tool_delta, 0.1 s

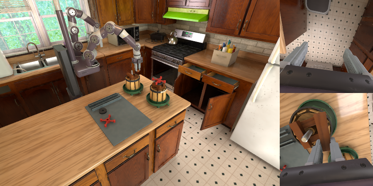R -41 622 1323, -1 100 1, 89 0 46, 23. L -498 505 1780, 1 100 0, -60 1 80, 94. Base. Camera 1777, -2 57 82, 100 3 0

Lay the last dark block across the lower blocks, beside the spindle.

R494488502500499488477 L500500500 B500500500
